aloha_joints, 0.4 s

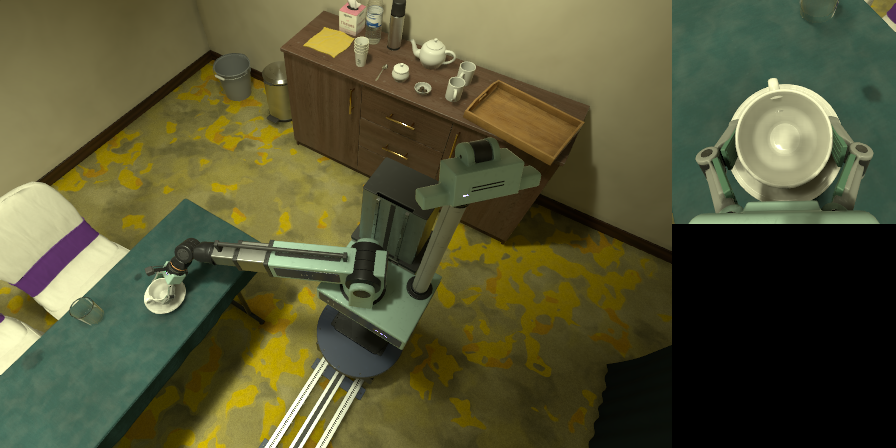R joints 66 85 91 63 36 -54 124, 445 -625 802, 65 -29 -70, -41 -91 0, 86. Torso joints 529. Base. Camera 577 235 2180, -45 -29 -84, -54 84 0
[1.153, 1.478, 0.091, 0.063, 0.630, -0.937, 2.171, 0.89, 0.529, 0.000, 0.000, 0.000]

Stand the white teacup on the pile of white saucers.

[1.155, 1.478, 0.090, 0.063, 0.631, -0.938, 2.168, 1.00, 0.529, 0.000, 0.000, 0.000]
